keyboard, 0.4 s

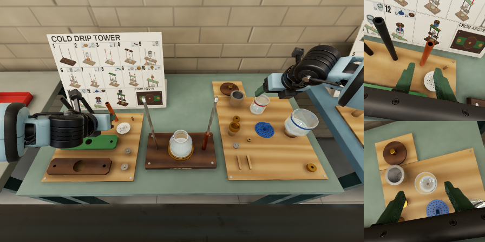R 320 435 428, -1 90 44, 100 1 0, 76. L -274 480 353, -1 71 71, 100 0 1, 37. Base. Head 0 55. Camera 569, 0 82 57, 100 0 0

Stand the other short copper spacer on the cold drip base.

L> a2 f31 w35
